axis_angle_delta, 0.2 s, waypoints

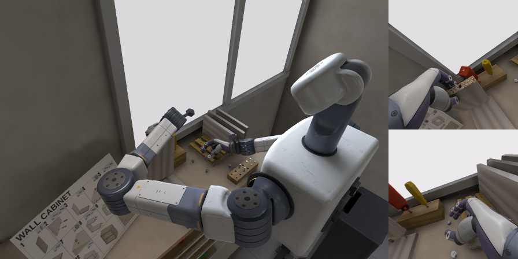R 563 -178 80, 35 74 -57, 91 -42 0, 34, tips 15 22 124, 24 71 125, 6 71 125, -10 40 66, -21 39 59. L 603 65 269, 0 0 -100, -100 -1 0, 10, tips 14 -33 124, 24 -58 126, 6 -59 126, -10 -42 56, -22 -41 51. Base. Camera -71 545 1031, 54 -55 -64, -69 -73 4

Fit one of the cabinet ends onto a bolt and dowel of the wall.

right position: 0.0 0.1 0.1; rotation: -0.75 -0.32 -0.57 0.3; thumb: 0.0 0.0 0.0; middle: 0.1 0.1 0.0; ring: 0.0 0.0 0.0; little: 0.0 0.0 0.0
left position: 0.0 0.1 -0.8; rotation: -0.61 -0.76 0.23 0.1; gripper: 0.0; thumb: 0.4 -2.6 -1.1; index: -0.4 1.4 -0.5; middle: 0.0 1.1 -0.6; ring: 0.0 0.0 0.0; little: 0.0 0.0 0.0
base: 0.0 0.0 0.0
